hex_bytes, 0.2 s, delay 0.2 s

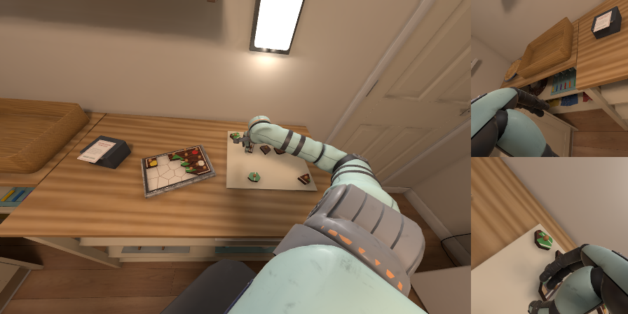R 92 488 510, -1 100 0, -6 0 100, 24, tips 13 21 104, 20 58 105, 6 58 105. L -520 276 -130, 0 100 0, 67 0 -74, 81, tips 13 10 103, 18 -89 104, 3 -90 105. Base. Head -42 42. Camera 578, 7 73 68, 100 -9 0

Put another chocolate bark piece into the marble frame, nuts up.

5D28C480381380D85EB2C800800800800800800800800800800800800800800800000800800800800800800800800800800800800800800
